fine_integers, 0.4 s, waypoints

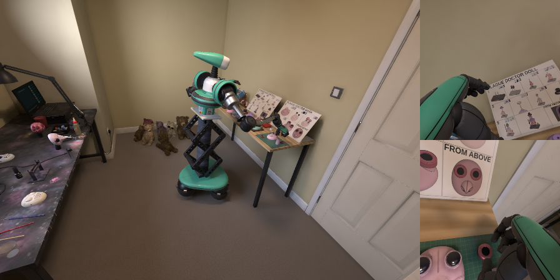R 534 -423 61, 12 16 -98, 76 -65 -2, 17, tips 17 25 107, 17 70 108, 6 44 74, -10 40 66, -21 39 60. L 490 306 316, 63 -23 -74, -77 -9 -63, 96, tips 15 12 123, 21 -106 124, 4 -106 125, -13 -107 122, -28 -104 102. Base. Camera -687 -1365 782, 41 76 -50, 90 -44 6
53400,-42301,6116,-27493,-12729,-2693,1734,1693,2452,10664,1710,7007,10816,607,4364,7398,-1014,4026,6611,-2128,3937,5976,48953,30589,31637,-18993,18842,-9467,9600,1506,1200,12308,2111,-10567,12423,399,-10620,12530,-1255,-10691,12154,-2812,-10441,10220,0,0,0

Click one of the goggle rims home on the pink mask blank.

54125,-43420,3549,-27499,-12716,-2704,2717,1593,1689,10664,1609,7764,10716,609,4368,7381,-1021,4001,6516,-2101,3937,5995,48951,30590,31638,-18993,18841,-9467,9600,1504,1195,12310,2112,-10562,12425,399,-10616,12531,-1257,-10692,12153,-2813,-10439,10221,21,19,1
